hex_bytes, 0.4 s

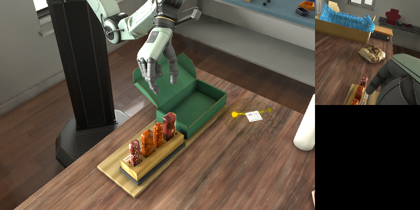R 24 574 740, 25 93 -27, -72 -1 -69, 33, tips 19 20 149, 20 92 150, 8 53 89, -14 48 79. Base. Camera 843, 0 67 75, 100 0 0

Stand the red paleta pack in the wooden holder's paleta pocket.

done
